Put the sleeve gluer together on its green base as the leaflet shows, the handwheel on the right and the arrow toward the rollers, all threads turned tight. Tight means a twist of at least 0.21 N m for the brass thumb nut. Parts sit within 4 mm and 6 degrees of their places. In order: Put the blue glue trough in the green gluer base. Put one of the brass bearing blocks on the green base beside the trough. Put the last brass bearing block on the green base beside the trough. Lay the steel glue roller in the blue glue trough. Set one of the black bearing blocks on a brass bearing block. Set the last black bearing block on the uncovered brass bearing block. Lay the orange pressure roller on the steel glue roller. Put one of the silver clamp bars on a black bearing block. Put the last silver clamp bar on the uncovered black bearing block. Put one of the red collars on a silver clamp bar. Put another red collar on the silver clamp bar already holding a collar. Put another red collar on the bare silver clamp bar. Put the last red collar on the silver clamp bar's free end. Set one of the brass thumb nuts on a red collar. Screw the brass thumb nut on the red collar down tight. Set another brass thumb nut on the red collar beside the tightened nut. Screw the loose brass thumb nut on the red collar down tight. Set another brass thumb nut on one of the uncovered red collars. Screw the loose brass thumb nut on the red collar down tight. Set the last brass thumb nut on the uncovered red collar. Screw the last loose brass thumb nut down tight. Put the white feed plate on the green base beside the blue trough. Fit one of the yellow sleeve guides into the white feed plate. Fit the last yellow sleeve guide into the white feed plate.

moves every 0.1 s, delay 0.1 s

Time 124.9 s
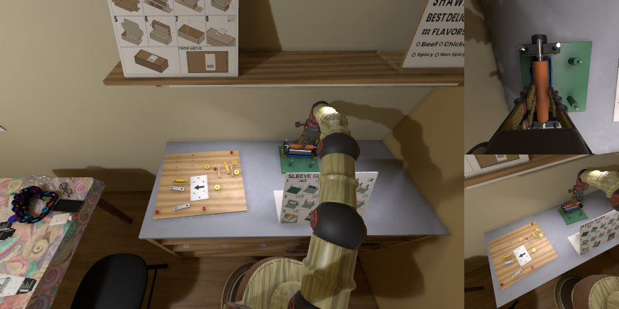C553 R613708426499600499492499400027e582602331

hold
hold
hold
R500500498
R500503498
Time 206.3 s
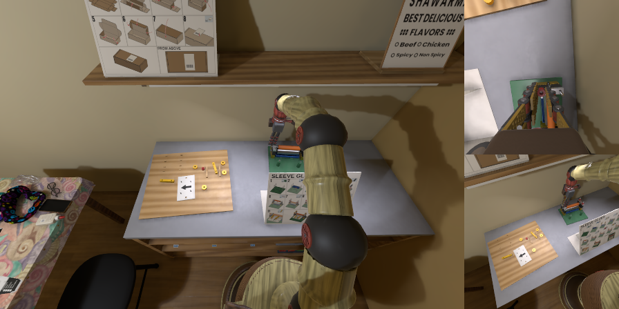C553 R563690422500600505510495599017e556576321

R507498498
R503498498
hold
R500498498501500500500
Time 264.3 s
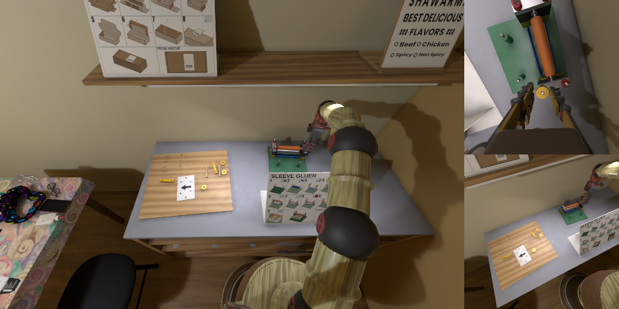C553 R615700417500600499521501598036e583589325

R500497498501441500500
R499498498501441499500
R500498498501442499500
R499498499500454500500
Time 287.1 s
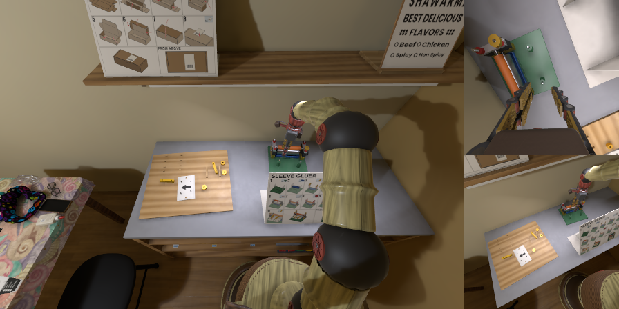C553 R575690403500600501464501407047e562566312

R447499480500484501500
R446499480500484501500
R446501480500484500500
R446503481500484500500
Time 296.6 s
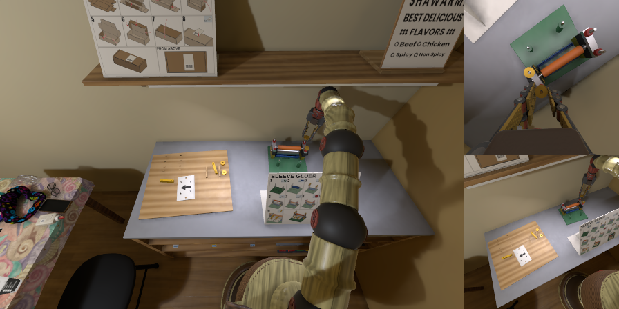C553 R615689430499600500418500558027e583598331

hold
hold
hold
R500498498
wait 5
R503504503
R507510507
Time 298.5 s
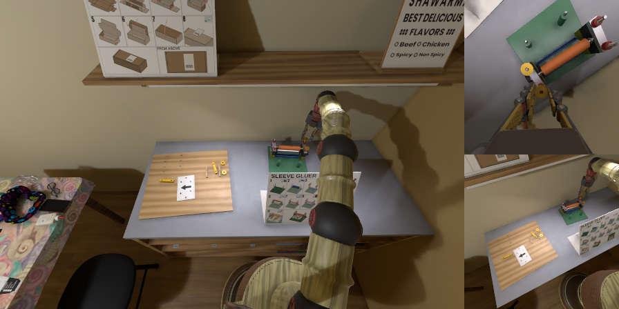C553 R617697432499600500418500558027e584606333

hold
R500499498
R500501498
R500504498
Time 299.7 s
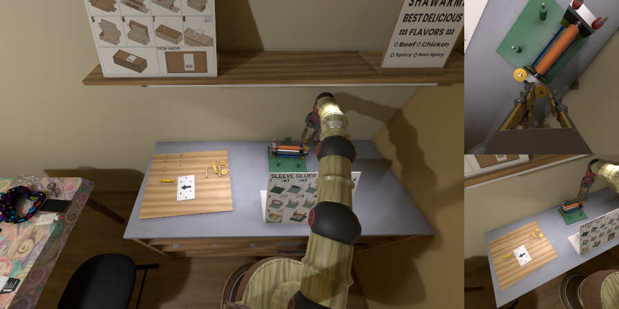C553 R617699433500600500447500585027e584608334

R499501498500559501500
R499501498500559501500
R499501498501559501500
R498501499501559501500
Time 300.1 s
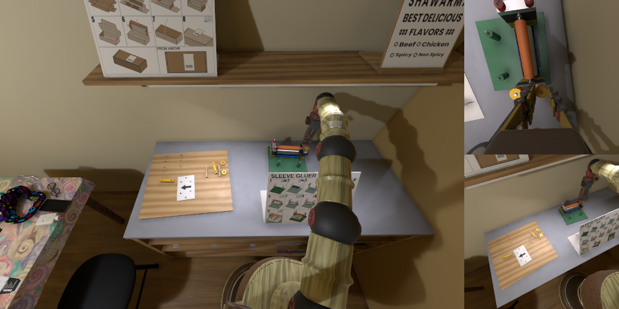C553 R617699433500600500526500596027e584608334

R498500499501559501500
R498500499501559501500
R498500499501559501500
R498500499501560501500
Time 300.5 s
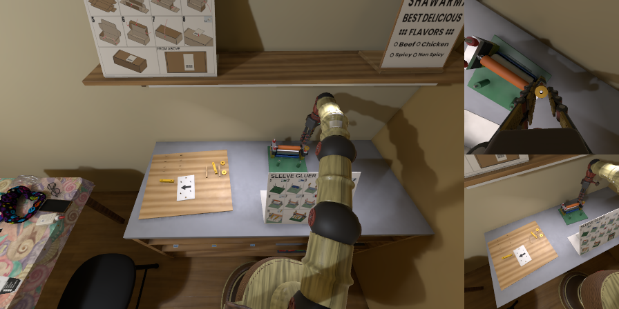C553 R617699433500600500589500546027e584607334

R498500499501560501500
R498500500501559501500
R499500500501559501500
R499500500501559501500
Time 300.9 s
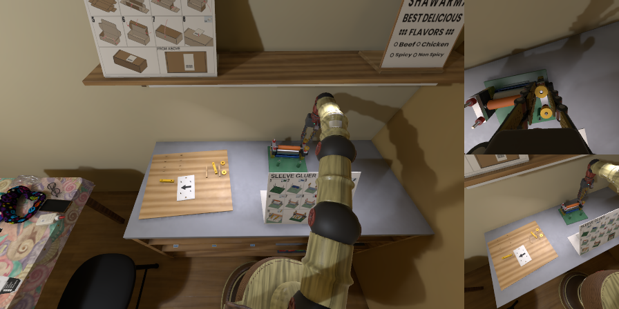C553 R617699433500600499594499466027e584607334

R499500500501559501500
R499500500501559501500
R499500500502559501500
R499500500502559501500
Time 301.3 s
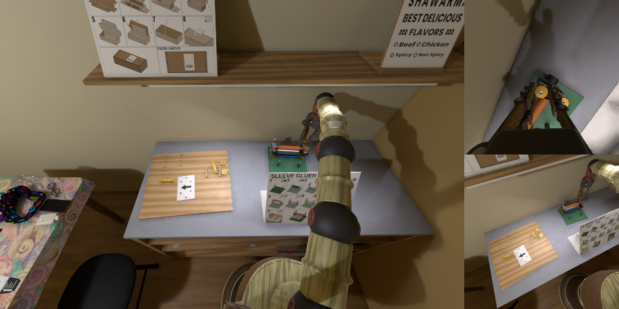C553 R617699433500600499539499408027e584609335

R499500500502559501500
R500500500501560501500
R500500500501560500500
R500500499501559500500
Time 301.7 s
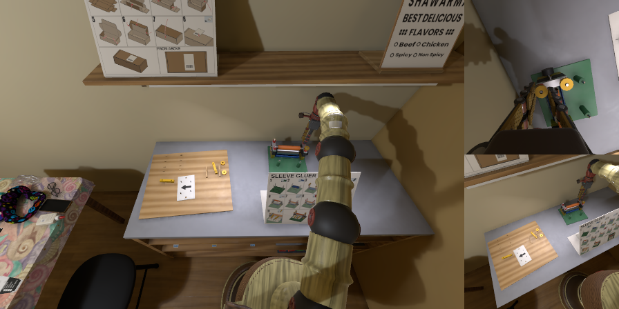C553 R617699433499600499459499409027e584608335

R500500499501559500500
R500500499501559500500
R500500499501559500500
R500500499501556500500
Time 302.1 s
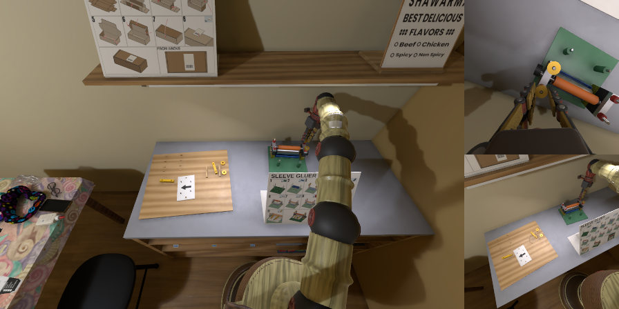C553 R617699433500600499405500468027e584608335

R500500499501537500500
hold
R500499498501503500500
hold
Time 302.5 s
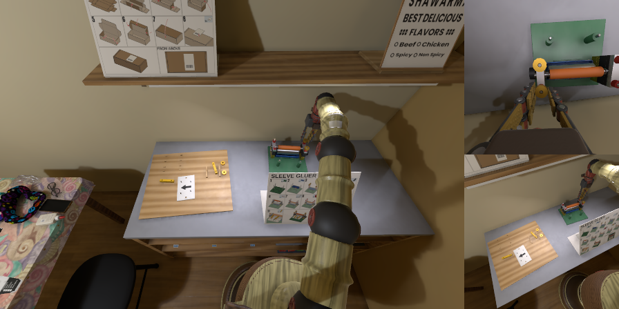C553 R617699433500600499400500509027e584608335

hold
R500500498500500500510
R500500498500500500509
hold
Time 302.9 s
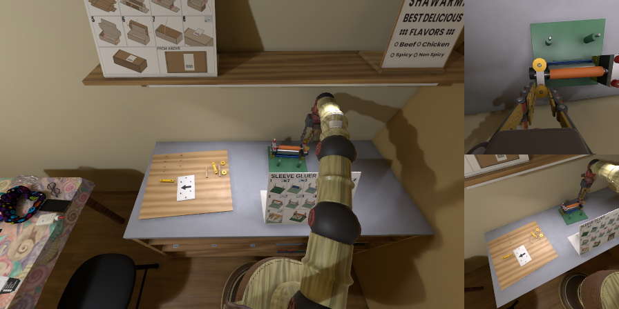C553 R617699433500600499400500510027e584608334

R500500498501500500500
R499499498
hold
R499497497500496500500
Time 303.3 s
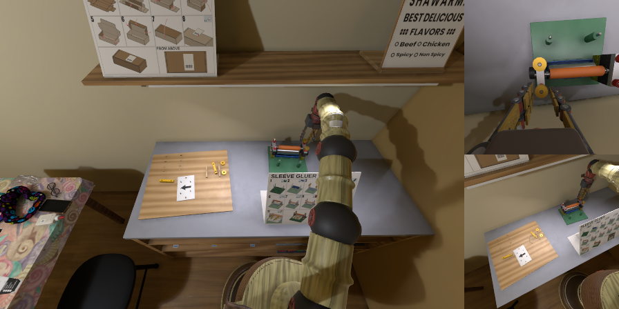C553 R617699432500600500400500510036e584607333

R500498497500477500500
R500499498500456499500
R500499498500445499500
R499499497500442500500
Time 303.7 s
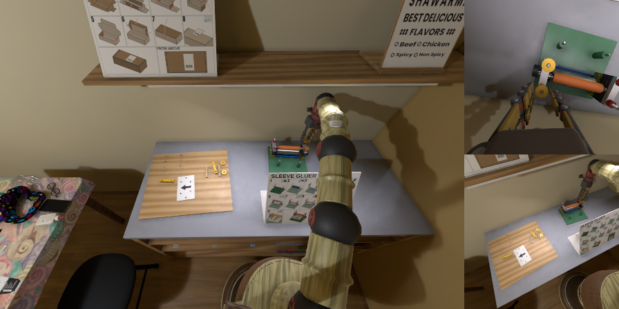C553 R617699433500600500405500470036e584607334

R500498497500442500500
R500498497500441500500
R500498498500441499500
R499498498500442499500
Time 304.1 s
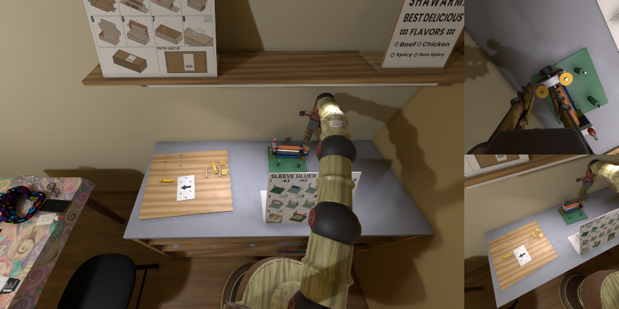C553 R617699432499600500457500410036e584607334

R499498497500442499500
R499498497500442500500
R500499497500442500500
R500499498500442500500
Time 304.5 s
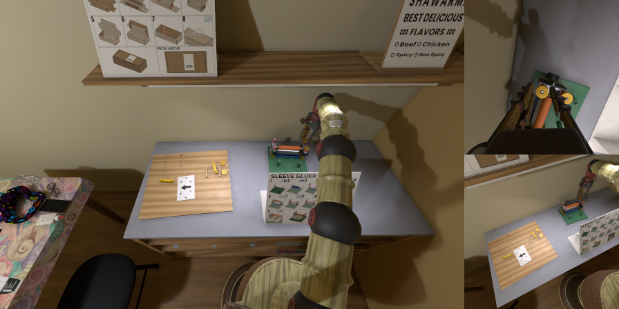C553 R617699432500600500537500407036e584607334

R500498498500441499500
R500498498500441499500
R499498497500442500500
R499498497500442500500
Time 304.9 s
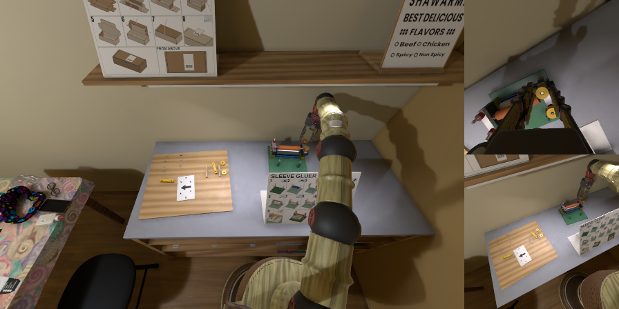C553 R617699432500600500593500464036e584607334

R500498498500442500500
R500498498501441499500
R500499497501441499500
R499497498500442499500
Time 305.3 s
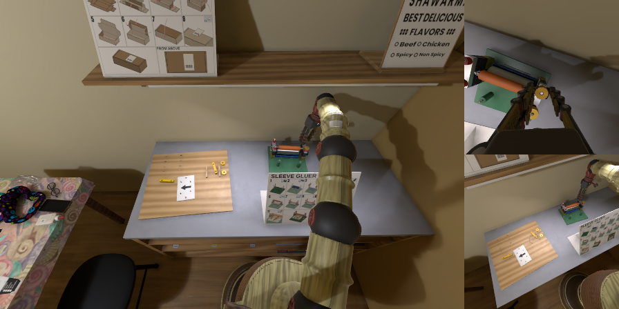C553 R617700432500600500590500544036e584607334

R499498498500442499500
R499498498500442499500
R500499497500441500500
R500498497500441500500
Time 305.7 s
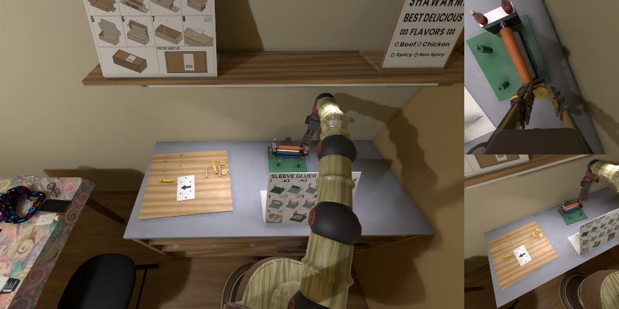C553 R617699432500600500529500596036e584607333

R500498498500442499500
R500498498500442499500
R499498498500442499500
R500499497500445500500
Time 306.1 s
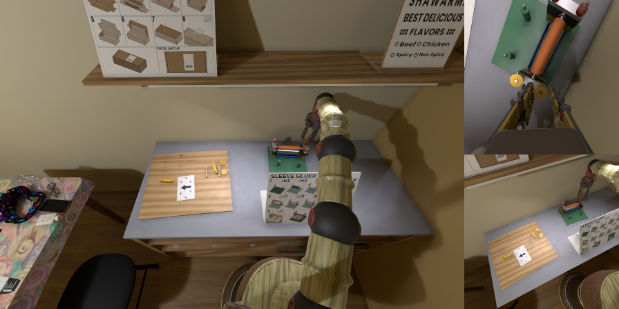C553 R617699433500600500450500586036e584607334

R499498498501464500500
R500498497
R499497497500498500500
R500498497500500500464
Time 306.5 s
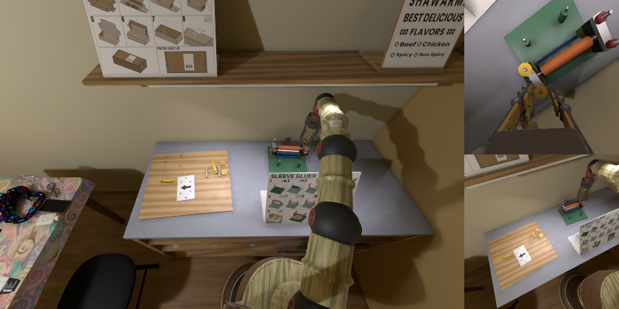C553 R617699432500600500419500558036e584606333

hold
hold
hold
hold
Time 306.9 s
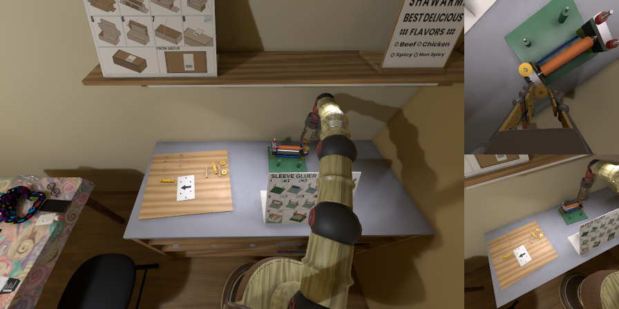C553 R617700432500600500419500558029e584607333

hold
hold
hold
R499498498500504500500
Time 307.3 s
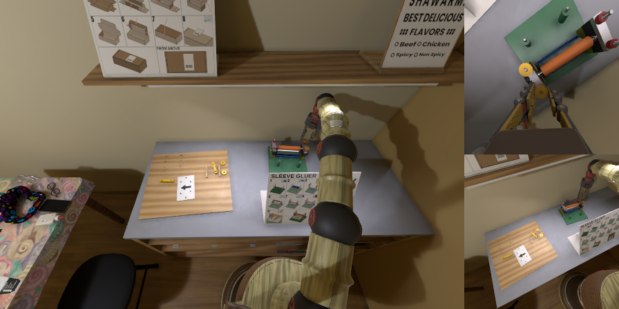C553 R617700432500600500419500558028e584606333

R499498498500523500500
R499498498500544500500
R499498498500556501500
R499498498500558501500
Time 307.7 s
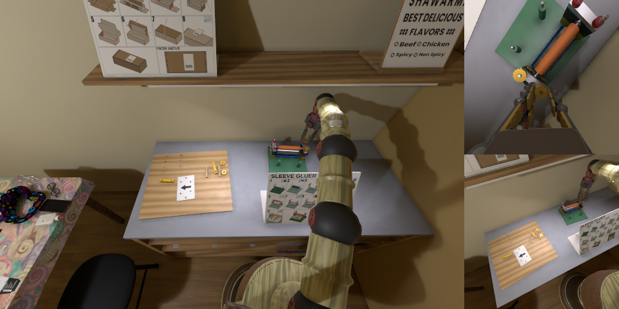C553 R617700432500600500448500586027e584607334

R499498498500558501500
R499498498500558501500
R499498498501559501500
R498498498501559501500
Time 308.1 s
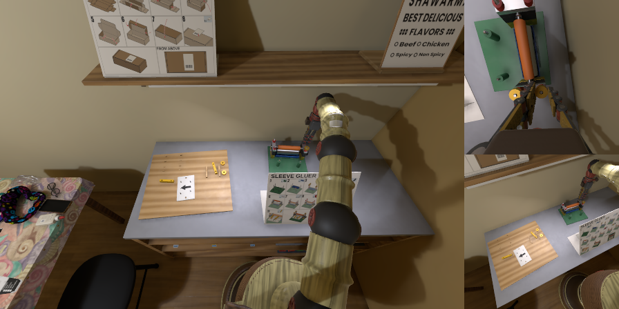C553 R617700432500600500527500596027e584607334

R498498499500558501500
R498498499500558501500
R498498499501559501500
R498498499501559501500
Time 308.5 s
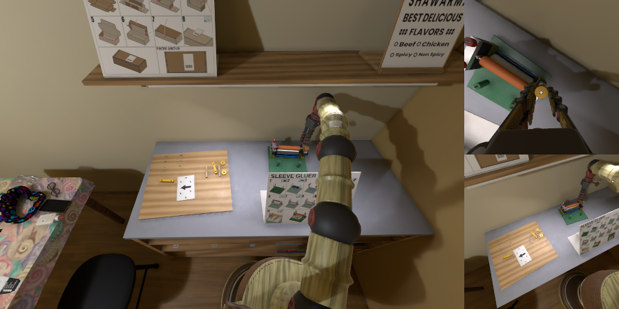C553 R617700432500600499589500546027e584608334

R498498499501558501500
R498498499501558501500
R498498499501559501500
R499498500501559501500
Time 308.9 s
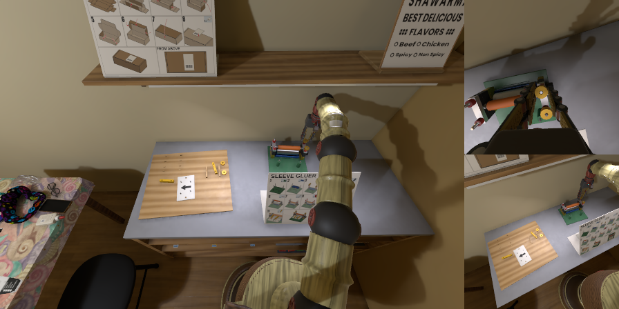C553 R617700432500600500594500466027e584607334

R499498500501558501500
R499498500501558501500
R499498500501559501500
R499498500501559500500
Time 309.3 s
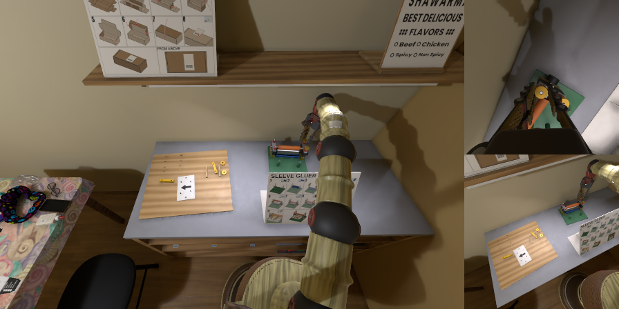C553 R617700432500600499539499408027e584608334

R499498500501558500500
R499498500501558500500
R499498500501559500500
R500498499501559500500
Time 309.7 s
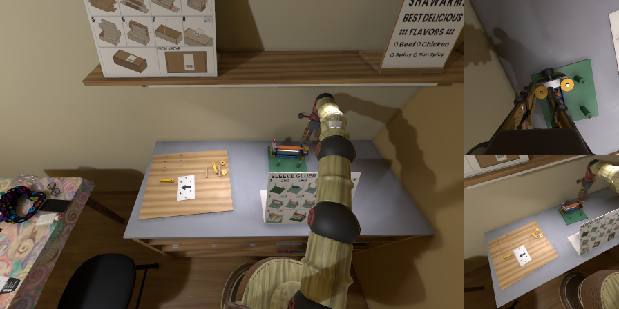C553 R617700433500600499459499409027e584608335

R500498499501558500500
R500498499501558500500
R500498499501559500500
R500498499501555500500
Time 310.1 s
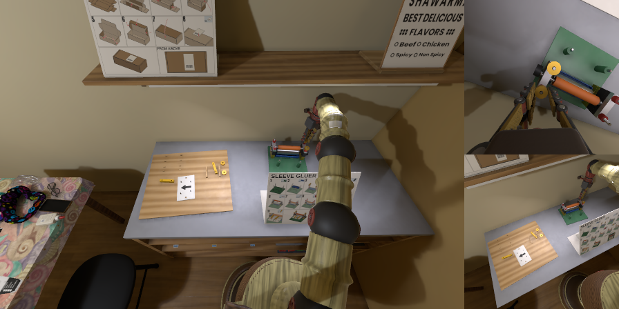C553 R617700432500600499405500468027e584608334

R500498499501536500500
hold
hold
R500498498501500500500
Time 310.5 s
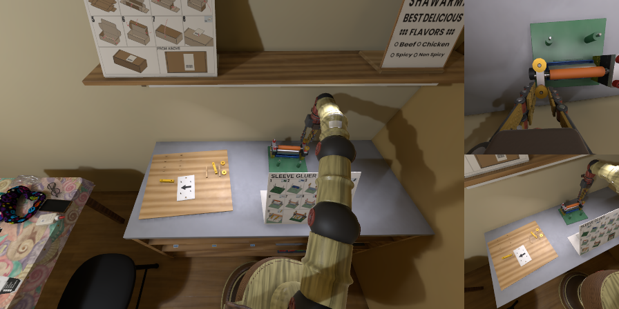C553 R617700433500600499401500510027e584608334

hold
hold
R500498499501499500510
R500498499501499500509
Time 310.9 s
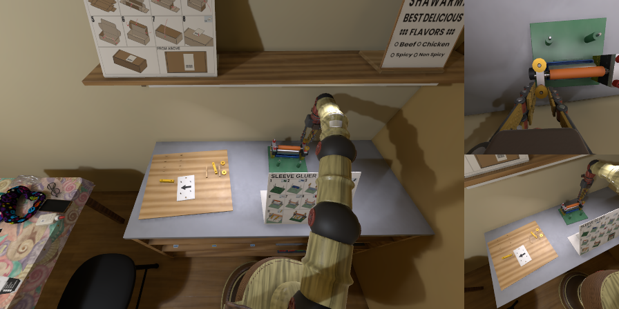C553 R617700432500600500401500510027e584607334

hold
hold
hold
R499497498500500500500
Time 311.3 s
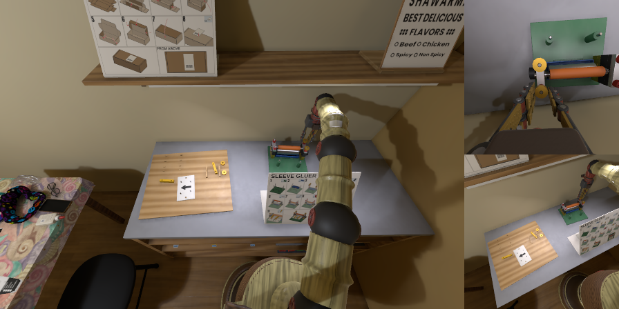C553 R617700433500600500400500510033e584607334

R499498497500497500500
R499498497500477500500
R500498497500456500500
R500498497500444500500
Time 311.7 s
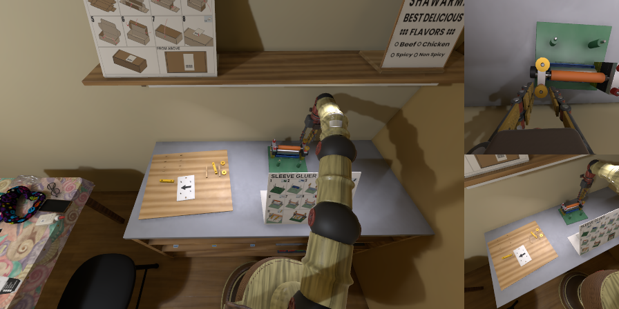C553 R617700432500600500401500489036e584607334

R500498498500442500500
R500498498500442499500
R500498498500442499500
R499498497500441500500
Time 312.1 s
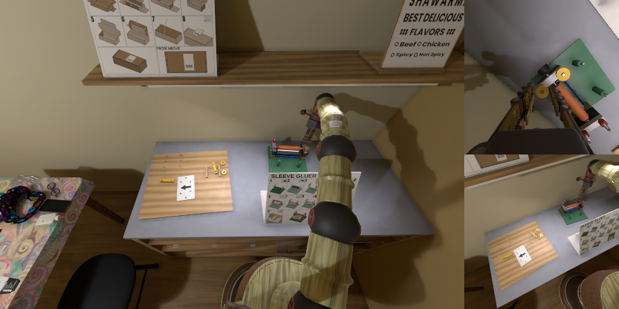C553 R617700432500600500439500421036e584608334

R499498497500441500500
R500498497501442500500
R500498498501442499500
R500498497500442499500
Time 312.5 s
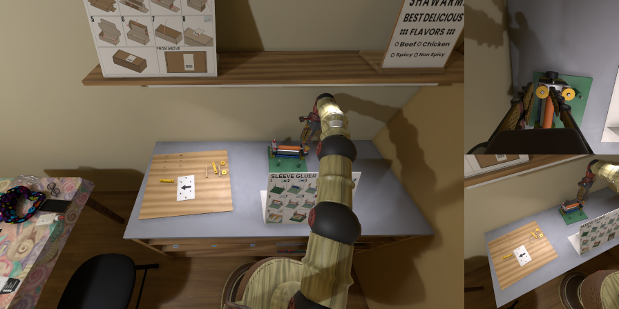C553 R617700432499600500517500401036e584607334

R499499497500441499500
R499499498500441499500
R500498498500442499500
R500498497500442499500
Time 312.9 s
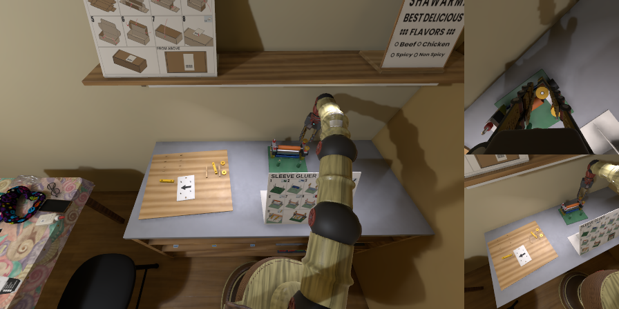C553 R617700432500600500584500446036e584606333

R500498497500442500500
R499498498500442500500
R500499498500442499500
R500499498500441499500
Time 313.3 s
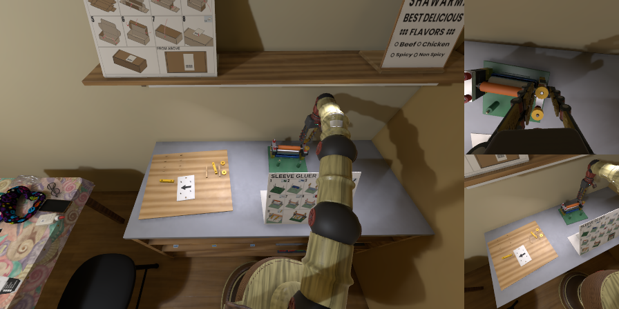C553 R617700432499600500597501524036e584607334

R499498498500441499500
R499498498500442499500
R499497498500442499500
R500498497500442500500
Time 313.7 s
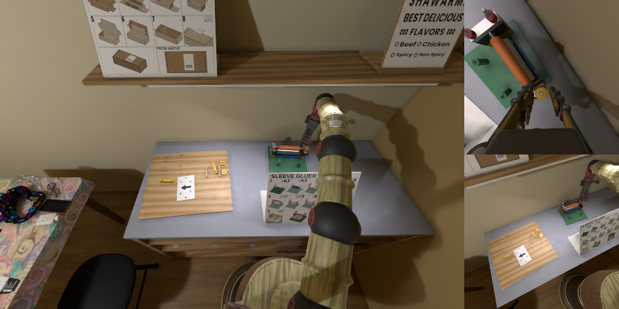C553 R617700432500600500548500588036e584607334

R500498497500441500500
R500498497501441500500
R499498498501442499500
R500498498500442499500
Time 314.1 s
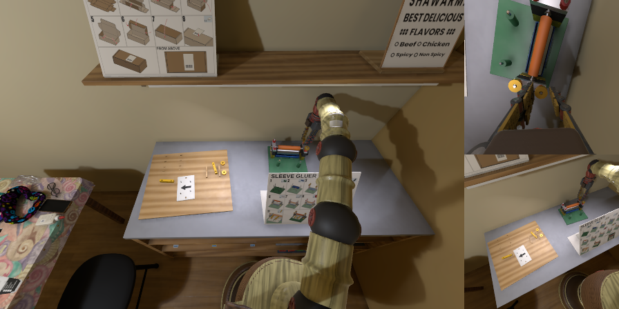C553 R617700432499600500468500595036e584607334

R499499498500445499500
R500499498500464500500
hold
R500497497500498500500
